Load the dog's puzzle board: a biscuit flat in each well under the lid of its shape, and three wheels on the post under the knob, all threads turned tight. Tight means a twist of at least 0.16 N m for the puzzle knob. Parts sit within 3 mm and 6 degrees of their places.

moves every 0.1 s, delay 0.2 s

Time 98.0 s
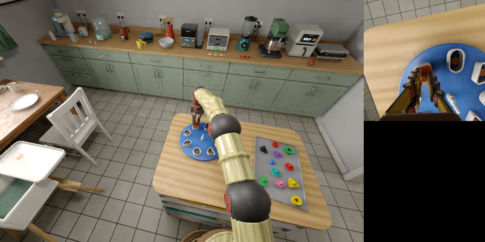C549 R527711427500600500594500465013e537604328

hold
hold
R500500498500500500516
hold
hold
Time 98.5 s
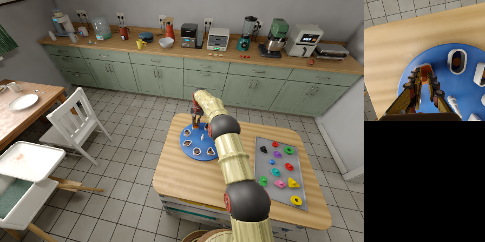C549 R527712428500600500594500465013e537605329

hold
hold
hold
R502498497
hold
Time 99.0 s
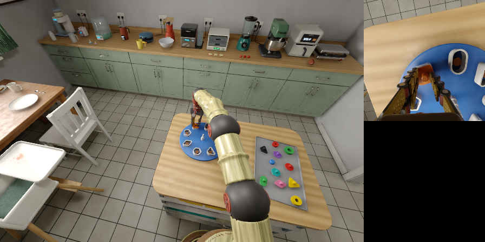C549 R527713427500600500594500465029e537605329

hold
hold
R500491498
R501483498
R507472496501501500500
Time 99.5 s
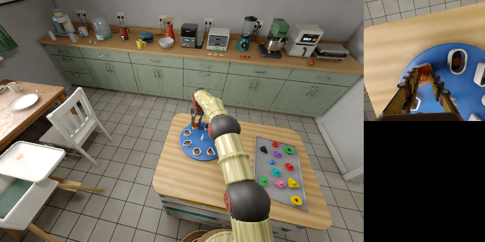C549 R527713427500600500594500465029e537604328

R516467492500502500500
R530470486500503500500
R543479481500504500500
R551489477500505500500
R552493477499505500500
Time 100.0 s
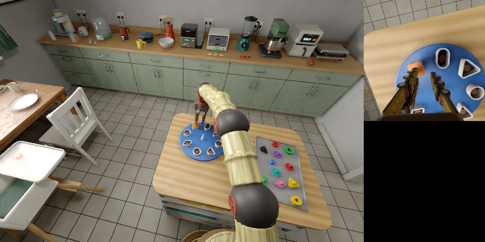C549 R535700424500600501593500462030e541594325

R552497477499505500500
R552498477500505500500
R552498477500505499500
R552497477500505499500
R552498477499505499500
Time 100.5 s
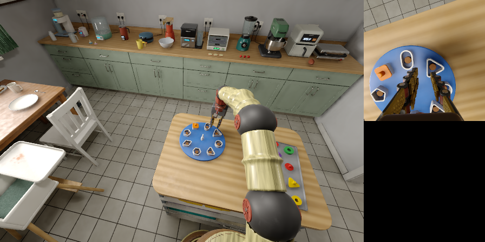C549 R561699413499600501589501454030e553583318

R552498477499505500500
R552499477499505500500
R552498477500505500500
R552498477500505499500
R552498476500505499500
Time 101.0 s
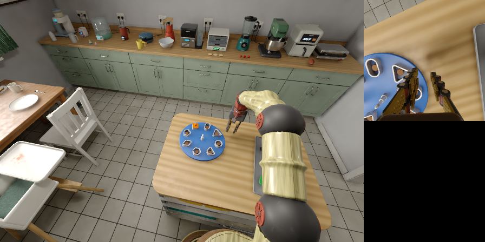C549 R586699402499600500584501446030e566577312

R552498477500505499500
R552499477500505500500
R552498478500505500500
R553499477500505499500
R552503477500505499500
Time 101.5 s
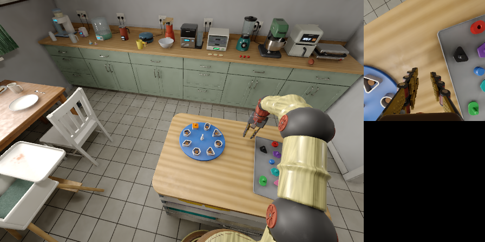C549 R612699391499600501579501439030e578575306

R549509478500505499500
R542520482499504500500
R532528486499503500500
R518528491
R507519496
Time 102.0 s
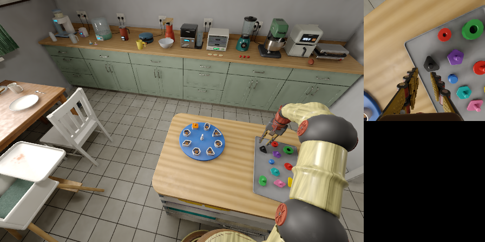C549 R634703382500600501575501433030e591578303

R500508498
hold
R499498499501500499500
hold
R499499499
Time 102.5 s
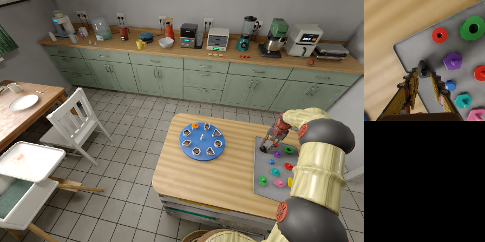C549 R639712379500600500574500432030e594583304

R499499499
R499500499
R499502500
R499508500
R499514500
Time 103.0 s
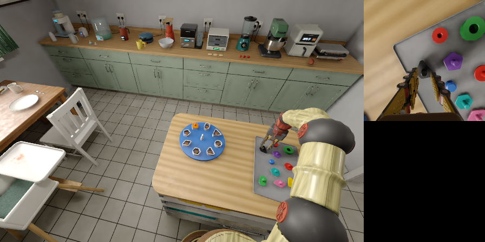C549 R639713379500600500574500432030e594583304

R500516499500500500480
R500511499
R500505499
hold
R499499498
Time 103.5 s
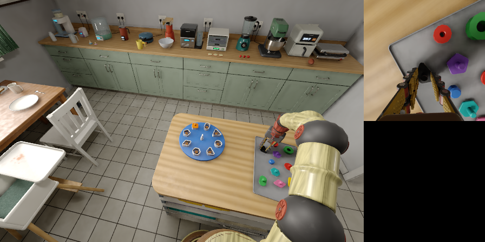C549 R639719379500600500574500432030e595587305

hold
Re503505507
hold
R499498499500500500494
R499498499500500500494
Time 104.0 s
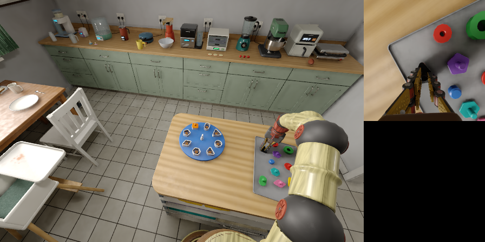C549 R639720380500600500574500432014e595587306

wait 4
R499498500
hold
hold
R499498499
hold
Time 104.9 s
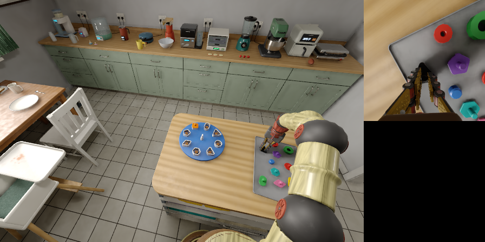C549 R639720380500600500574500432014e595587306

hold
R499491499
R498483499
R493468499500499500500
R485460497499498500500
R471460497500496500500
R457469495500495500500
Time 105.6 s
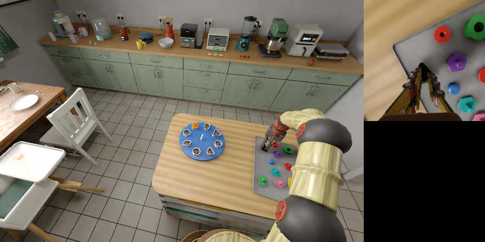C549 R637714379500600500574500433014e594583304

R447481495499494500500
R444490495499493500500
R443497495499492501500
R444498495500492501500
R444498494500493501500
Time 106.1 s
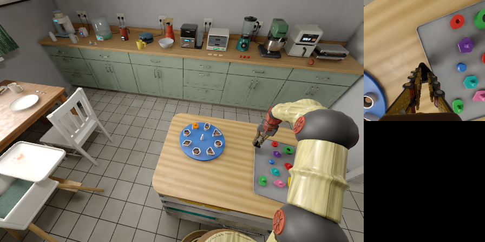C549 R617701378501600500580499440014e581569300

R444499493500493501500
R444498494500493501500
R444499494500492501500
R445498495500492501500
R445499494499493501500
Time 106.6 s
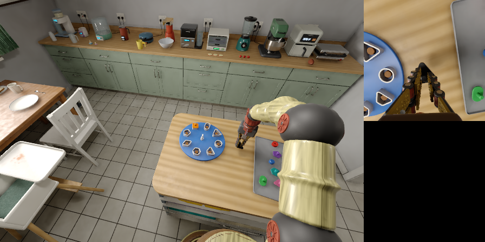C549 R589701376501600500587499450014e567563298

R445499494500493501500
R445502494500493501500
R448506494500493501500
R454510495500494501500
R470513496500496501500
